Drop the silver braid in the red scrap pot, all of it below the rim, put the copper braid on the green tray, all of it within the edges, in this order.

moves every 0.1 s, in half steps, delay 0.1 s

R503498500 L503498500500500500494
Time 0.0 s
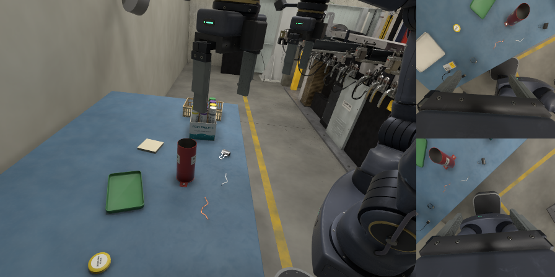C530 R563534411500600500563500578110e640489415 L509535340500600500563500577110e574491299

L505510509500506500500
L509530524500514500483
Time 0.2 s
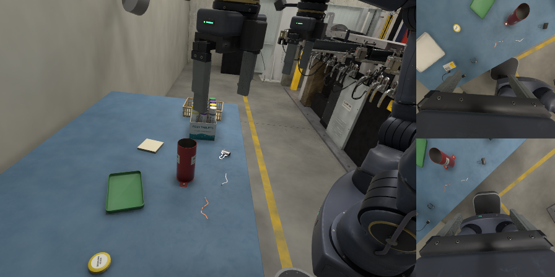C530 R563534411500600500563500578110e640489415 L509535340500600500564500577110e574491299

L513552540500524500500
L516568554500532500472
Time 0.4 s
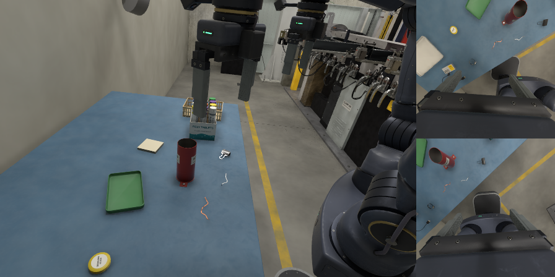C530 R563534411500600500563500578110e640489415 L510539344500600500569500573103e574491299

L518576560501536501500
L518582563501538501489
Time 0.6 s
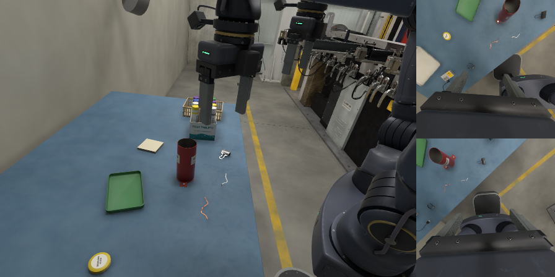C530 R563534411500600500563500578110e640489415 L512548350501600500578500563082e573491300

L518580560500536500500
L518584563500538500489
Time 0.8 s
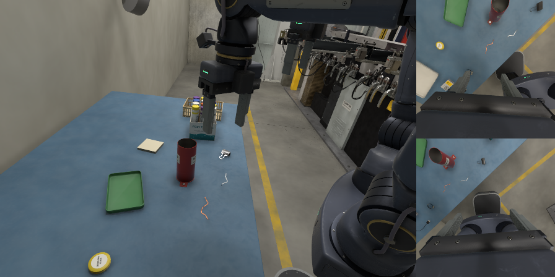C530 R563534411500600500563500578110e640489415 L513557357500600500586500552071e571491302

L518584563501538501500
L518584563501538501489
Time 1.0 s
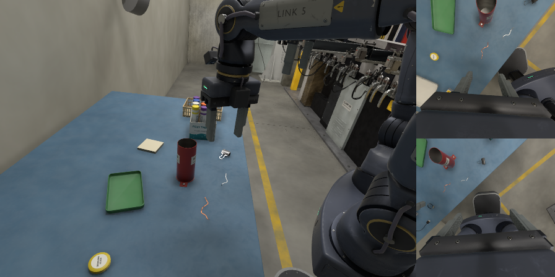C530 R563534411500600500563500578110e640489415 L515566363500600500592500539060e567491306

L518582560501538501500
L517582558500538500491
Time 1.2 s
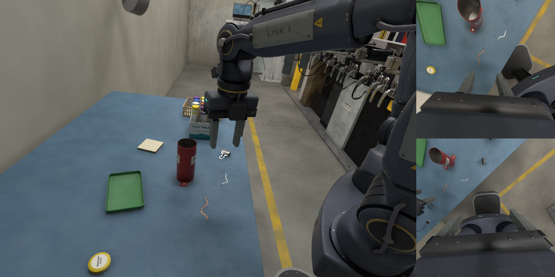C530 R563534411500600500563500578110e640489415 L517575370500600500597500525049e563492310

L517584558500538500500
R503500500 L517586558501538501500
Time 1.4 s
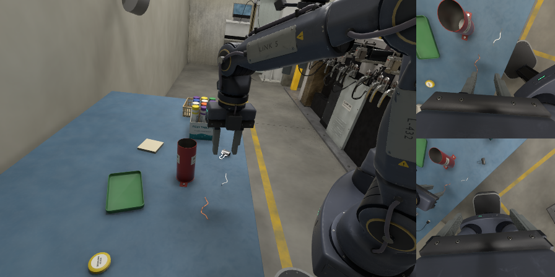C530 R563534411500600500563500578110e640489415 L518585377500600499599500511040e558493315

L516586557503536500500
L514584553503536500500
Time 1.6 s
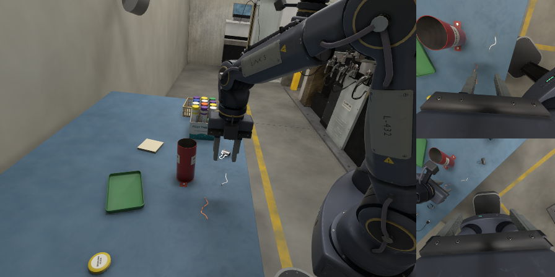C530 R563534411500600500563500578110e640489415 L520595383500600500600500496040e553495322

L513578546501532501500
L512572538501526501500
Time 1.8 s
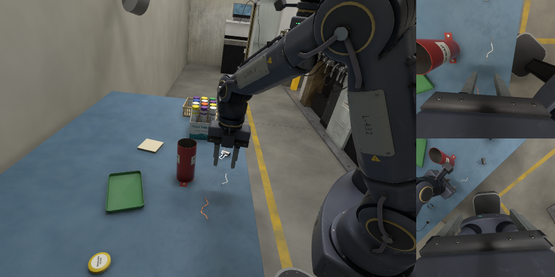C530 R563534411500600500563500578110e640489415 L521604389500600500599500483040e548498329

L509558527500518500500
L505542514500508500500
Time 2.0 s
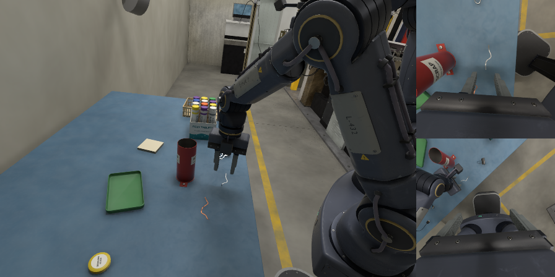C530 R563534411500600500563500578110e640489415 L522612393500600500597500474040e544502335

L504524507
L503510503
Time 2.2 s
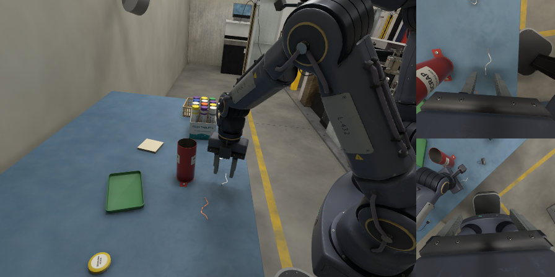C530 R563534411500600500563500578110e640489415 L523616394500600500596500472040e542504338

hold
hold
hold
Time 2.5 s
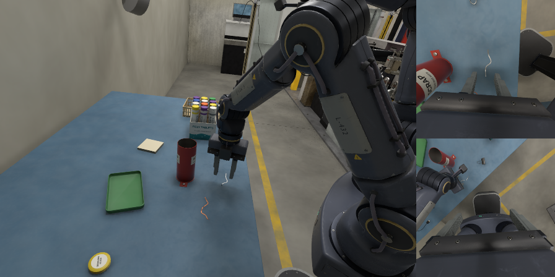C530 R563534411500600500563500578110e640489415 L523616394500600500596500473040e541505339

hold
hold
L504496499
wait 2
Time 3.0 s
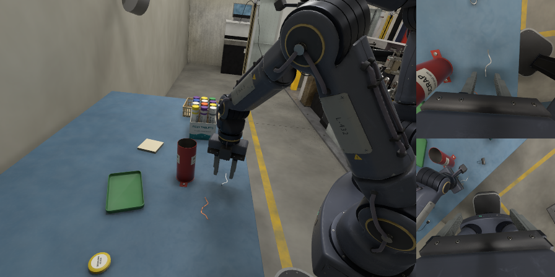C530 R563534411500600500563500578110e640489415 L523616394500600500596500473040e542505339

hold
L501520499500500500479
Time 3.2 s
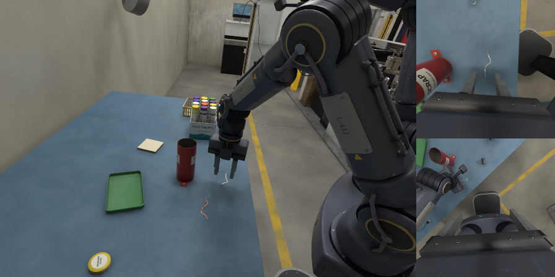C530 R563534411500600500563500578110e640489415 L523616394500600500596500473040e542505339

L503538497
L506542497
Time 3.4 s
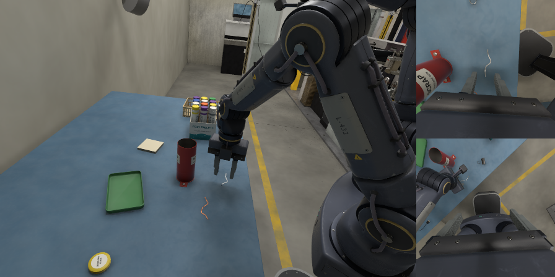C530 R563534411500600500563500578110e640489415 L523617394500600500596500473040e541505340

L504532499
L504524499
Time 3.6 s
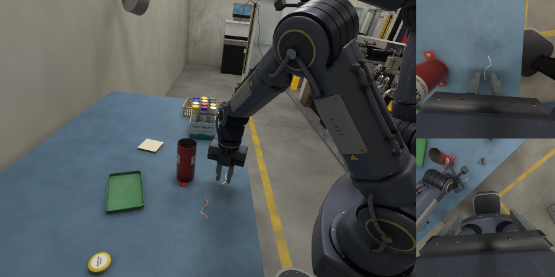C530 R563534411500600500563500578110e640489415 L523622394500600500596500473019e540507342

L501520499
hold
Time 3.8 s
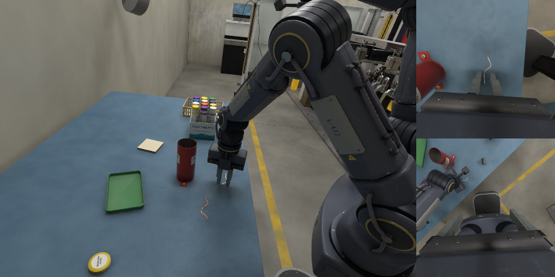C530 R563534411500600500563500578110e640489415 L524625394500600500596500473019e539508343

L501502499
hold
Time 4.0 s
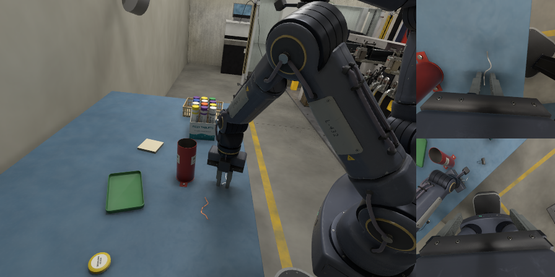C530 R563534411500600500563500578110e640489415 L523627394500600500596500473019e538509344

L503500500500502500481
hold
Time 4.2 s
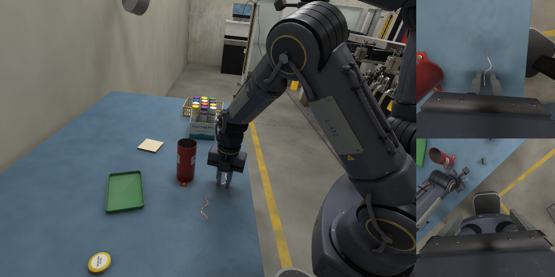C530 R563534411500600500563500578110e640489415 L523627394500600500596500473019e538509344

L503500500500500500500
hold
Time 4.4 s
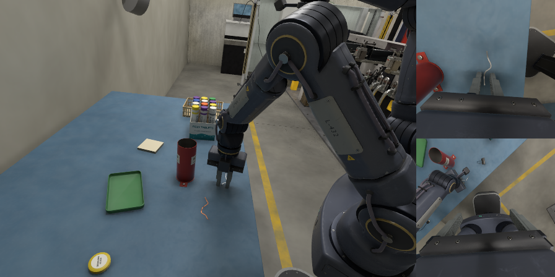C530 R563534411500600500563500578110e640489415 L523627394500600500596500472019e538509344

hold
L501500499
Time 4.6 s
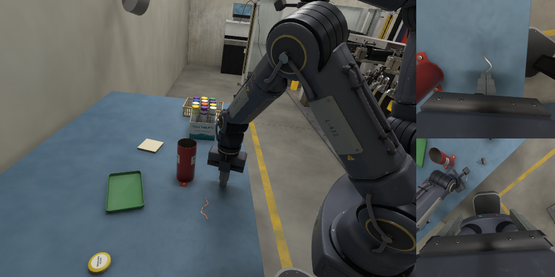C530 R563534411500600500563500578110e640489415 L524627394500600500596500472000e538509344

L501496499
L501480499
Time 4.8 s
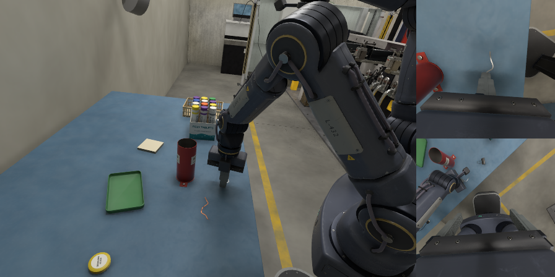C530 R563534411500600500563500578110e640489415 L524627394500600500596500472000e538509344

L501462499
L503446500
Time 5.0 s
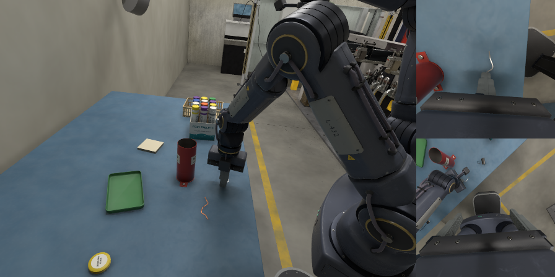C530 R563534411500600500563500578110e640489415 L523625394500600500596500472000e539508343

L501442499
L500448500
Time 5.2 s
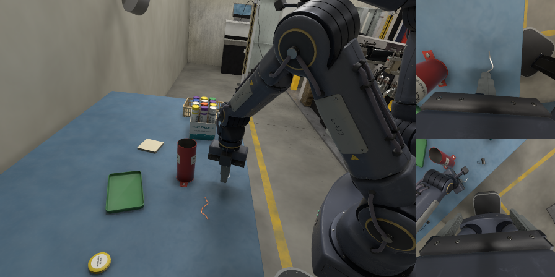C530 R563534411500600500563500578110e640489415 L524620394500600500596500472000e541506340

L500460500
L503478500
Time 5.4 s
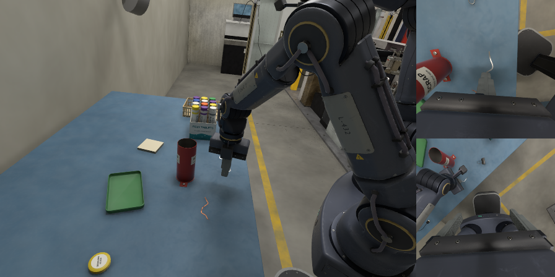C530 R563534411500600500563500578110e640489415 L523614394500600500596500472000e543504338

hold
hold
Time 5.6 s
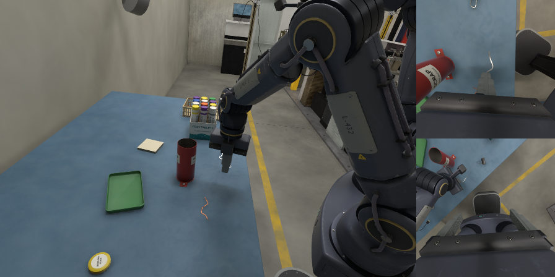C530 R563534411500600500563500578110e640489415 L523611394500600500596500472000e544503336

hold
L497486497493502504500
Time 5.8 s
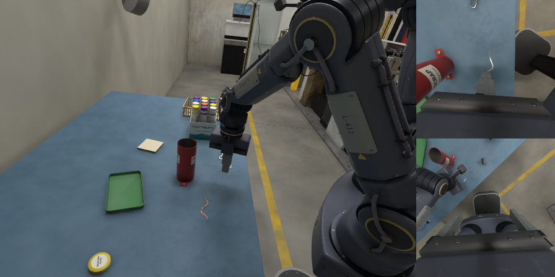C530 R563534411500600500563500578110e640489415 L524611394500600500596500472000e544503336

L493472496486504508500
L486460497478506512500
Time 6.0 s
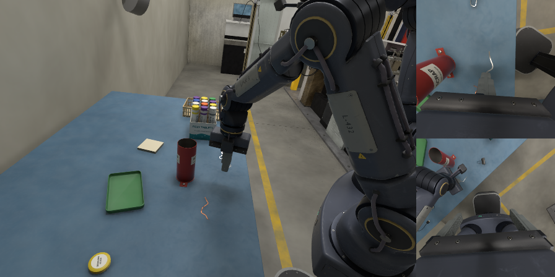C530 R563534411500600500563500578110e640489415 L523609393498600496596500471000e544502337

L477454497471508513500
L472450496468508516500
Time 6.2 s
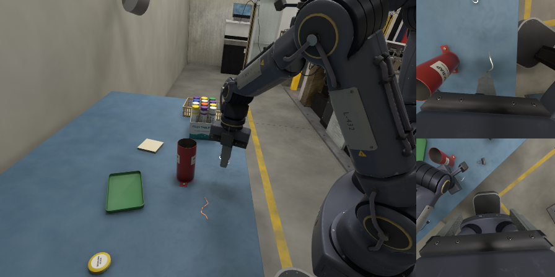C530 R563534411500600500563500578110e640489415 L521605393494599488595502469000e546502339

L468450498467508518500
L465452498467508518500
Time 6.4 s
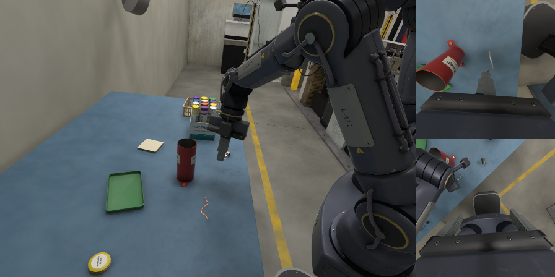C530 R563534411500600500563500578110e640489415 L517600393487596476594504465000e547502343

L462452498467508518500
L462454498468508516500
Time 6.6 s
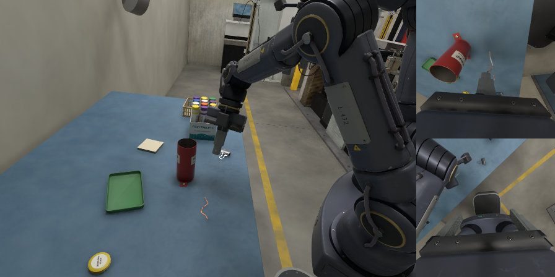C530 R563534411500600500563500578110e640489415 L513594393480592465592505462000e548503347

L459454500467508515500
L456454500466508516500
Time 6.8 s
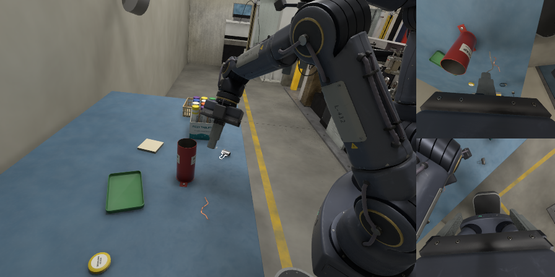C530 R563534411500600500563500578110e640489415 L509590393474586456591506458000e549504352

L456454500467510518500
L456458500468510516500
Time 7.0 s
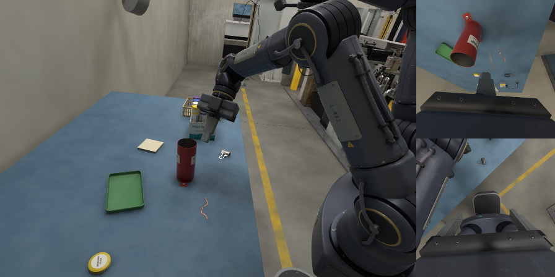C530 R563534411500600500563500578110e640489415 L504585393468578446589506455000e550506357

L455460502468508516500
L453464503468508516500
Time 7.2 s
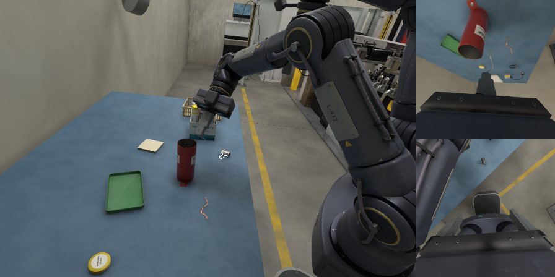C530 R563534411500600500563500578110e640489415 L499580393462569439587505451000e550509361

L455472502471508516500
L463498502481506512500
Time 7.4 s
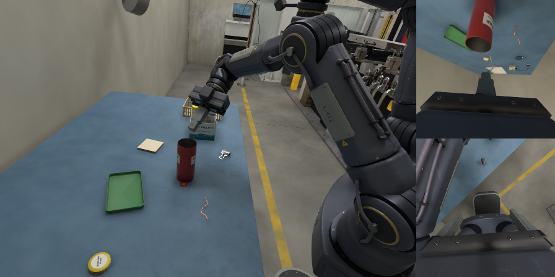C530 R563534411500600500563500578110e640489415 L493577394456559432585504448000e550512366

L474526505491502505500
L489542505
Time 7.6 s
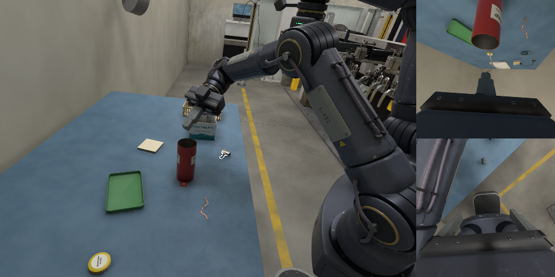C530 R563534411500600500563500578110e640489415 L490577394453554430584504447000e550515370

L503546509
L511542512
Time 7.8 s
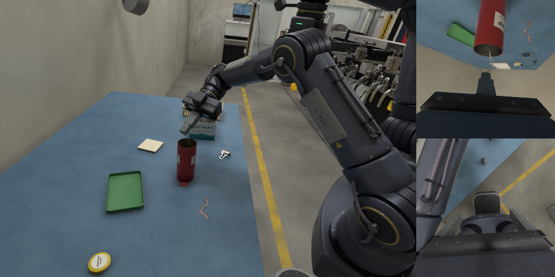C530 R563534411500600500563500578110e640489415 L489582395453553429584504447000e549518372

L512530513500500500519
L508514509
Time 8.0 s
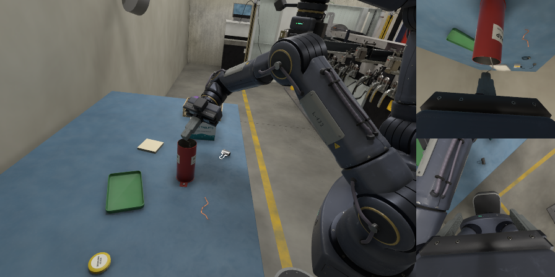C530 R563534411500600500563500578110e640489415 L490587397453553429584504447000e549520374

hold
hold
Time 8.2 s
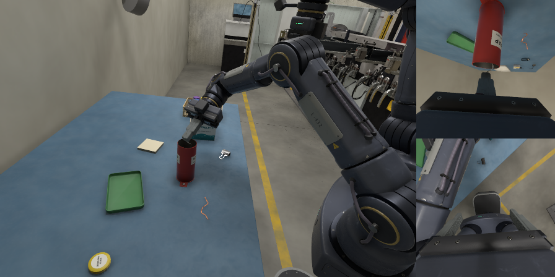C530 R563534411500600500563500578110e640489415 L490588397453553429584504447002e549522375

hold
hold
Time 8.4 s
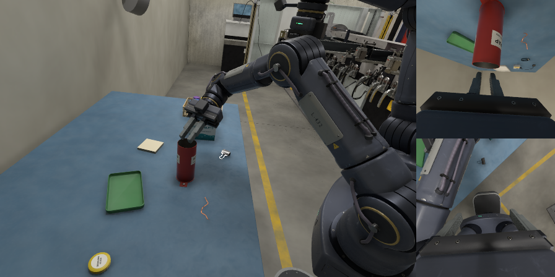C530 R563534411500600500563500578110e640489415 L490588397453553429584504447019e549522375

hold
hold
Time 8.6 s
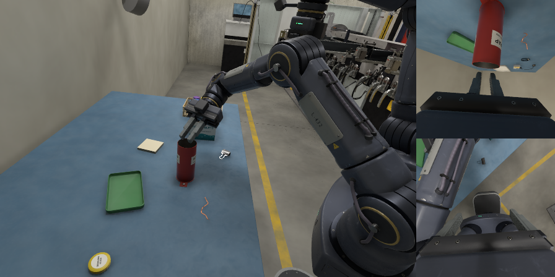C530 R563534411500600500563500578110e640489415 L490588397453553429584504447019e549522375

hold
hold
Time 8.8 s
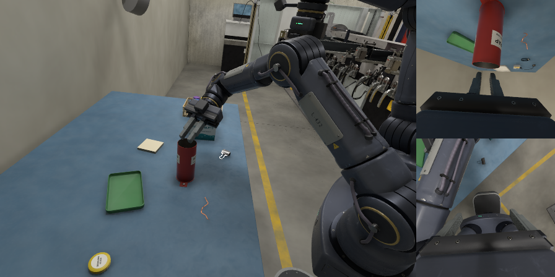C530 R563534411500600500563500578110e640489415 L490588397453553429584504447019e549522375

L506492492507496499500
L510488482516490499500
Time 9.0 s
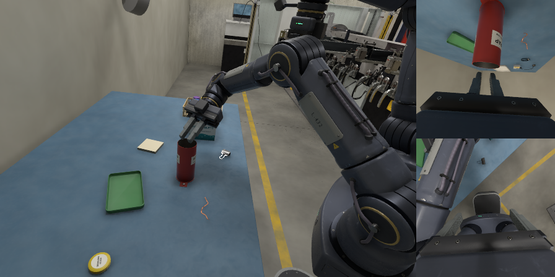C530 R563534411500600500563500578110e640489415 L491588397453554430585504447019e549522375

L516494468521484496500
L522502460526480495505
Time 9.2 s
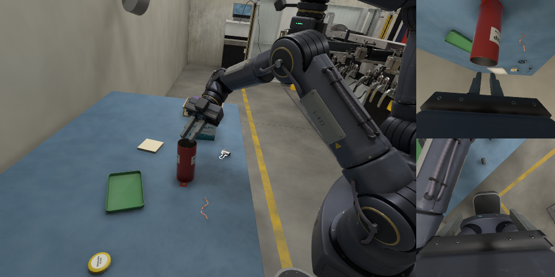C530 R563534411500600500563500578110e640489415 L492587395457558431587507451019e548519373

L525510454528478495500
L527516453530476496508
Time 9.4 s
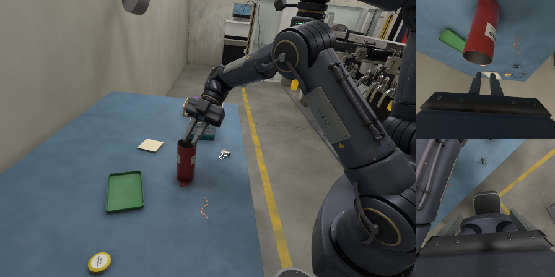C530 R563534411500600500563500578110e640489415 L494587390463566435591510459019e548515367

L527520455530476496500
L525522457531476495503
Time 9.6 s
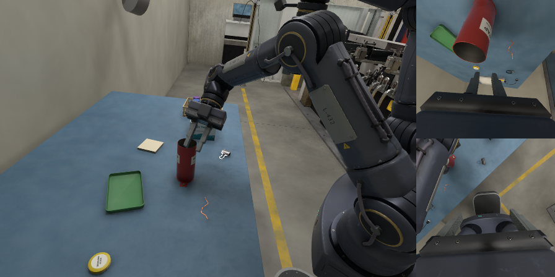C530 R563534411500600500563500578110e640489415 L497589385470573439594513469027e547511361

L524524458530478494500
L524526458528478495503
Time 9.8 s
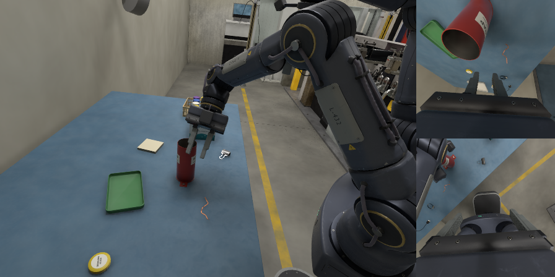C530 R563534411500600500563500578110e640489415 L499592381476581446597514479030e546507354

L525526460528478495500
L524526461531476495504
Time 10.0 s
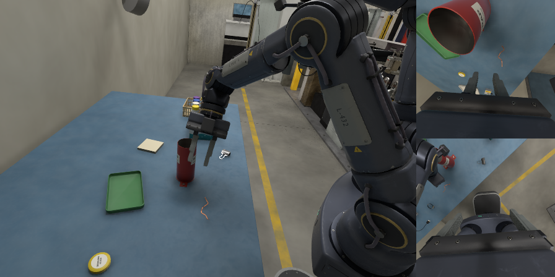C530 R563534411500600500563500578110e640489415 L502595376482586453598514488033e546504348

L524526461531476495500
L522528462528478495500
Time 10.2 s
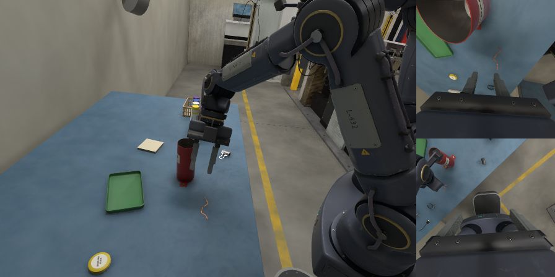C530 R563534411500600500563500578110e640489415 L504598372487592462599513498037e546502341

L522530462528478495500
L521530464528476495500
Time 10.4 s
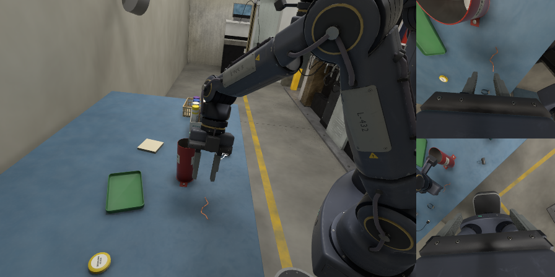C530 R563534411500600500563500578110e640489415 L506602368492595471599511508037e547500334

L521530467528478495500
L519532471528480495503
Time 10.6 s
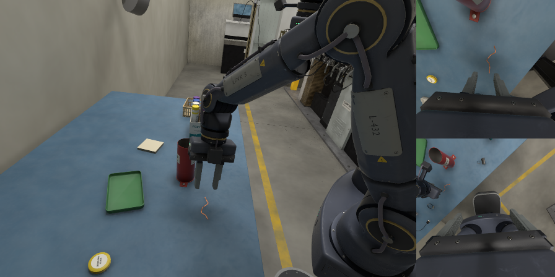C530 R563534411500600500563500578110e640489415 L508605364496598481598508518037e548499328

L516530474527480496500
L513526479521484496500
